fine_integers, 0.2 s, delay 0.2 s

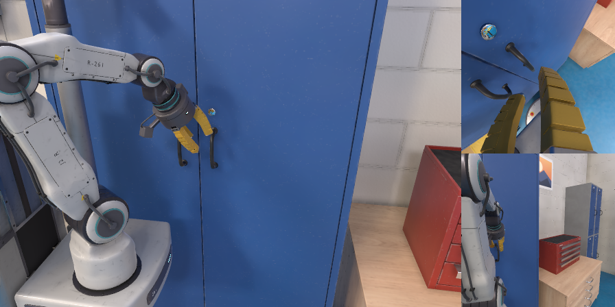R 223 245 1121, 32 48 -82, 83 -55 0, 43. Camera 435 -589 1503, -13 89 -44, 99 15 1
22263,24499,112069,-24283,-13024,-7672,4256

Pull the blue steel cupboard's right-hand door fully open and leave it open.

22249,24494,110282,-24272,-13025,-7659,4145
